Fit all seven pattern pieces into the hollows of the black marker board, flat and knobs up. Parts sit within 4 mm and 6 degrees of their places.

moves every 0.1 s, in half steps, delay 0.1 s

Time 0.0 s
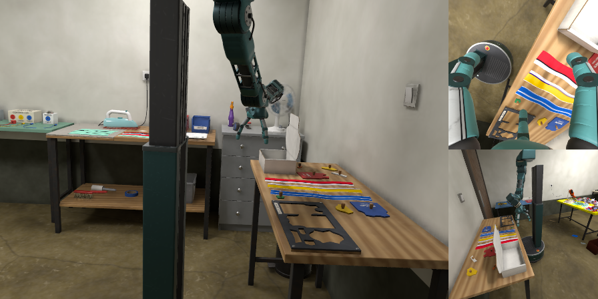C512 R547571654500600500600500494148t500416653i573542653m427542653e535519594

hold
R494502503500506500500t500506500i495497500m505497500
R487504506500516500500t500512500i490494500m510494500
R471504507500526500500t500511500i490494500m510494500
R454502503500530500500t500509500i491495500m509495500
R435498492500524500500t500506500i491495500m509495500
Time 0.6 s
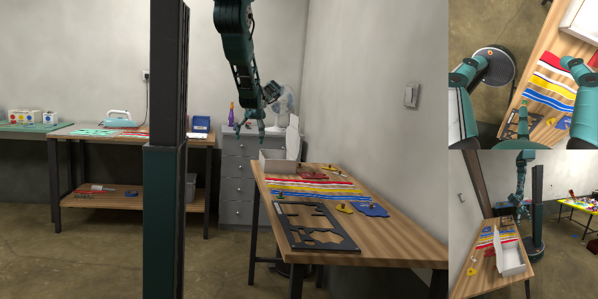C512 R541571656500600500597500478127t500428653i562536653m438536653e532522592

R419492477500514500500t500505500i491495500m509495500
R410492474500512500500t500505500i491495500m509495500
R413496480500518500500t500507500i491495500m509495500
R428500486500520502500t500508500i490495500m510495500
R446500488500514502500t500508500i490494500m510494500
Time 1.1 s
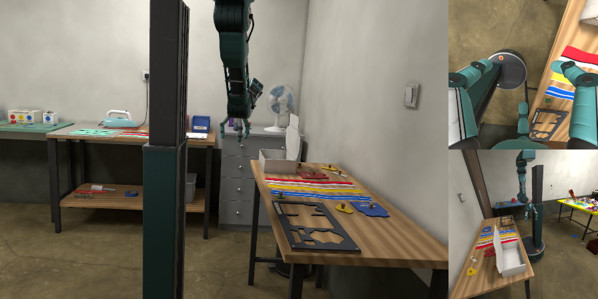C512 R520570651500600500593500463099t500438653i548528653m452528653e520531583

R469498492t500508500i490494500m510494500
R489498495500502500500t500508500i490494500m510494500
Rt500508500i490494500m510494500
Rt500508500i489494500m511494500
R500500500t500511500i489494500m511494500
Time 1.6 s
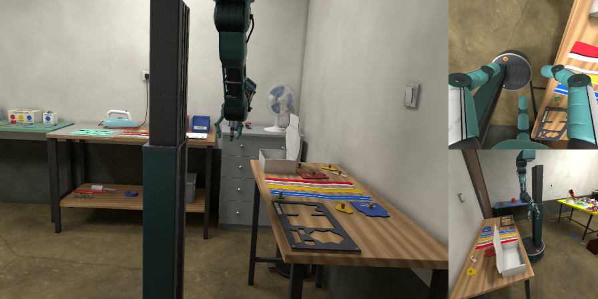C512 R516570650500600500592500460069t500450653i534520653m466520653e518532581

Rt500512500i489493500m511493500 B499500500
Rt500512500i489493500m511493500 B492500500
Rt500513499i494497499m506497499 B480500500
Rt500513499i494497499m506497499 B467500500
Rt500513500 B455500500
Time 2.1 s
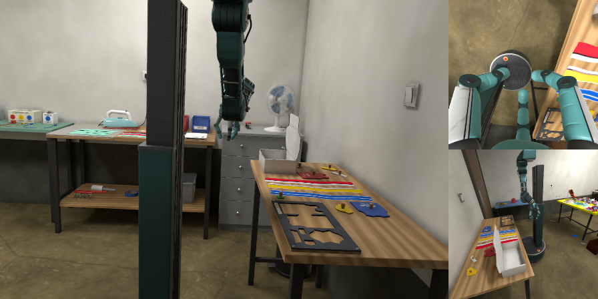C512 R510570650499600500592501460036t500469652i521512652m479512652e511532582

Rt500501499i497498499m503498499 B446500501
Rt500507497i486492494m514492494 B440500501
Rt500503500i499500500m501500500 B436500501
Rt500508498i494496497m506496497 B433500500
Rt500515494i486492491m514492491 B434500500
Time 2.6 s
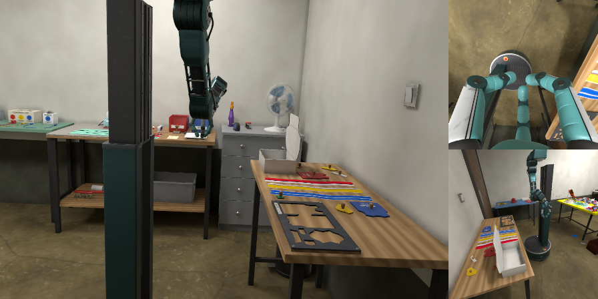C512 R477570652500600500592500460019t500479651i514508650m486508650e479532584

Rt500500501i504502502m496502502 B438500500
Rt500500501i500500501m500500501 B445500501
Rt500492505i511506506m489506506 B452500501
B462500500
B475500500
